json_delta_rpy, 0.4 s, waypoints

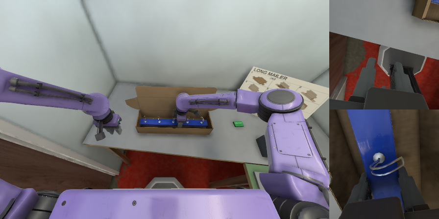R 495 -97 57, 0 0 -100, 100 -3 0, 44. L 372 243 182, 0 0 -100, -3 -100 0, 28. Base. Head 0 53. Camera 125 0 686, 60 0 -80, 0 -100 0

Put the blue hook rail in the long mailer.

{"right": {"position": {"x": -0.2, "y": 0.0, "z": -38.0}, "rotation": {"roll": -0.1, "pitch": -0.2, "yaw": -0.5}, "grip": 0.32}, "left": {"position": {"x": 0.5, "y": 0.1, "z": 0.0}}}
